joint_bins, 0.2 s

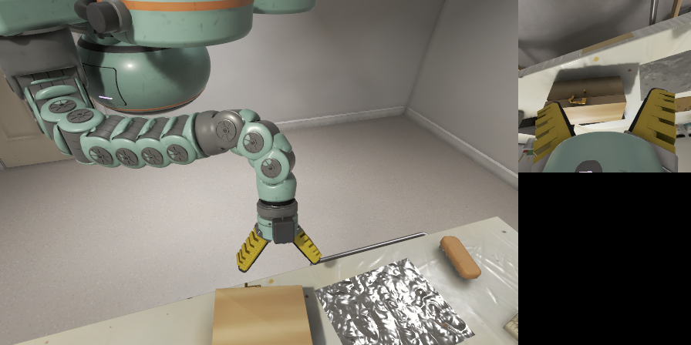R joints -66 28 -23 6 -30 -33 67, 259 530 82, 34 25 -90, -59 80 0, 87. Torso joints 566. Camera 528 629 521, -69 -37 -63, -48 88 1

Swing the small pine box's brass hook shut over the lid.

128 129 128 127 130 128 129 254 125
